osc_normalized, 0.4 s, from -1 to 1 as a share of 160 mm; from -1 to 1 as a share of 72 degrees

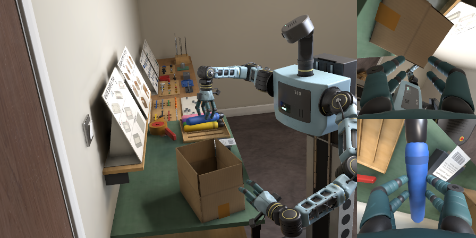R 293 -451 983, 15 8 -99, -15 99 6, 31, tips 19 -23 130, 19 25 131, -19 25 131, -19 -23 130. L 517 216 954, -2 -100 0, 50 -1 87, 44, tips 18 30 131, 19 -30 131, -19 -30 131, -19 30 131. Base. Camera 1245 1256 1756, -39 -84 -37, -88 46 -11

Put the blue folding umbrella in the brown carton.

[0.288, 0.494, 0.184, 0.074, -0.023, 0.301, 0.70, 0.000, 0.000, 0.000, 0.000, 0.000, 0.000, 0.000, 0.000, 0.000, 0.000, 0.000, 0.000, 0.000, 0.000, 0.000, 0.000, 0.000, 0.000, 0.21, 0.000, 0.000, 0.000, 0.000, 0.000, 0.000, 0.000, 0.000, 0.000, 0.000, 0.000, 0.000, 0.000, 0.000, 0.000]
